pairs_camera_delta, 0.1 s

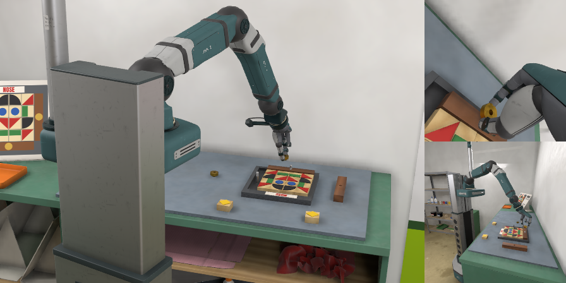R 245 45 2079, 15 95 26, 39 -30 87, 13, tips 15 26 124, 15 63 126, 6 45 63. Base. Camera 821, 2 -94 -33

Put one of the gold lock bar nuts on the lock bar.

position x=+19 y=+8 z=-3 rotation rx=+0.0 ry=+1.2 rz=+0.3 grip=-13 thumb thumb_x=+1 thumb_y=+9 thumb_z=-2 index index_x=+1 index_y=-9 index_z=-2 middle middle_x=+0 middle_y=+0 middle_z=+0 | base forward=+0 left=+0 turn_left=+0.0
